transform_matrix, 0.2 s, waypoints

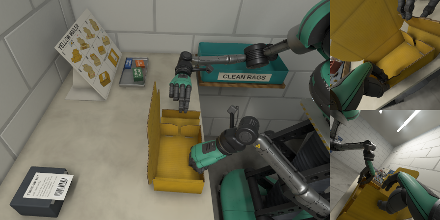R 496 -80 136, 6 70 -71, 7 71 70, 33, tips 15 21 125, 23 69 125, 6 70 125, -10 40 66, -21 39 60. L 433 97 55, -9 0 -100, -100 3 9, 0, tips 14 -40 124, 22 -52 124, 6 -52 125, -10 -43 56, -22 -42 51. Base. Camera 545 483 670, 2 -72 -69, -100 -4 2
right matrix: -0.996 0.065 0.061 0.496 0.089 0.710 0.699 -0.080 0.003 0.701 -0.713 0.136; gripper: 0.033; thumb: 0.015 0.021 0.125; index: 0.023 0.069 0.125; middle: 0.006 0.070 0.125; ring: -0.010 0.040 0.066; little: -0.021 0.039 0.060
left matrix: -0.028 -0.996 -0.088 0.433 -1.000 0.028 0.000 0.097 0.003 0.088 -0.996 0.055; gripper: 0.000; thumb: 0.014 -0.040 0.124; index: 0.022 -0.052 0.124; middle: 0.006 -0.052 0.125; ring: -0.010 -0.043 0.056; little: -0.022 -0.042 0.051
base: 0.000 0.000 0.000

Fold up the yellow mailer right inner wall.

right matrix: -0.996 0.065 0.057 0.496 0.086 0.707 0.702 -0.133 0.005 0.704 -0.710 0.138; thumb: 0.015 0.022 0.124; ring: -0.011 0.040 0.066; little: -0.020 0.038 0.061
left matrix: -0.028 -0.994 -0.101 0.432 -1.000 0.027 0.002 0.098 0.001 0.101 -0.995 0.045; thumb: 0.022 -0.082 0.099; index: 0.019 -0.034 0.115; middle: 0.005 -0.031 0.113; little: -0.021 -0.041 0.051
